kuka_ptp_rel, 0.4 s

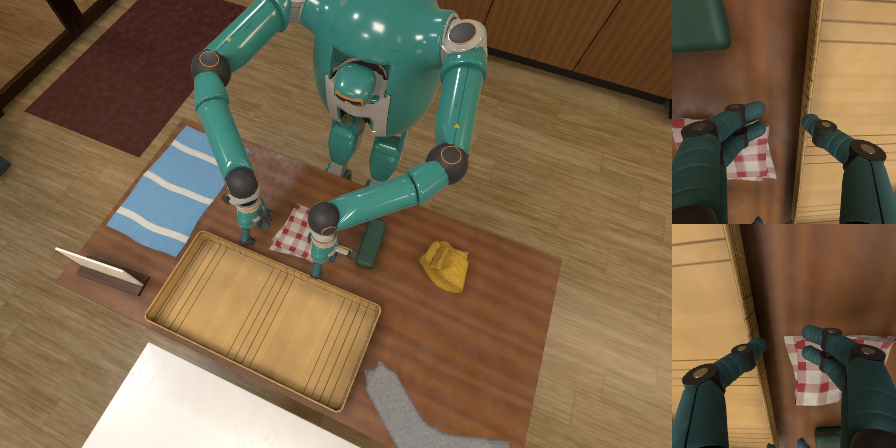R joints 94 35 -86 64 93 -75 -130, 582 -97 884, 6 0 -100, -100 1 -6, 36, tips 0 -27 146, 12 26 147, -12 26 147. L joints 86 34 -70 64 -101 83 47, 591 111 884, 8 1 -100, 100 -1 8, 36, tips 0 27 146, 12 -26 147, -12 -26 147. Torso joints 478. Base. Camera 913 293 1878, -40 -18 -90, -42 91 0

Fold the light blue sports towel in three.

R: GRIP(35.2)
L: PTP_REL {A1 0.01, A2 -0.04, A3 0.00, A4 -0.05, A5 -0.01, A6 0.01, A7 -0.01}
L: GRIP(35.6)
SET_base({forward 0.0, left -16.4, turn_left 0.00})
